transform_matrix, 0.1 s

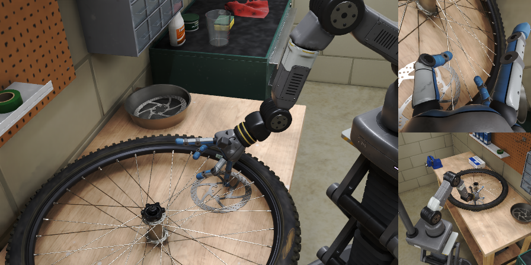R 516 -190 90, 77 -30 -56, -36 -93 0, 61, tips 0 -37 123, 92 0 112, 0 37 123, -100 0 105. Camera 868 567 791, -35 -73 -58, -88 46 -6
matrix: 0.522 -0.358 0.774 0.516 -0.197 -0.934 -0.299 -0.190 0.830 0.003 -0.558 0.090; gripper: 0.061; thumb: 0.000 -0.037 0.123; index: 0.092 0.000 0.112; middle: 0.000 0.037 0.123; ring: -0.100 0.000 0.105

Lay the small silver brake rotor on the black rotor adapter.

matrix: 0.489 -0.328 0.808 0.538 -0.168 -0.945 -0.282 -0.182 0.856 0.002 -0.517 0.096; index: 0.096 0.000 0.108; ring: -0.097 0.000 0.107
